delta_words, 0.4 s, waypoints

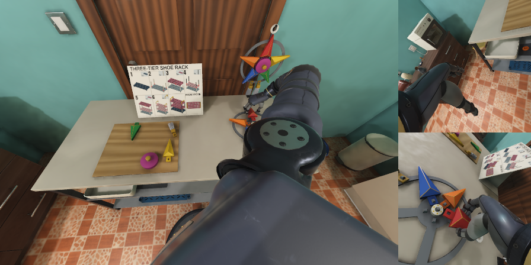R 329 581 606, 0 100 -1, -100 0 -2, 40, tips 15 18 124, 24 74 126, 6 70 125, -10 42 56, -22 42 51. L -464 437 -180, 0 100 0, 76 0 -65, 96, tips 15 12 123, 21 -106 124, 4 -106 125, -13 -107 122, -28 -104 102. Base. Head -49 52. Camera 626, 0 79 61, 100 0 0

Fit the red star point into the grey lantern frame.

R down 4 tipaway 0 close 14t501512498i499493499m501495499r500499501l501499501 L up 1 B500500500 E501500
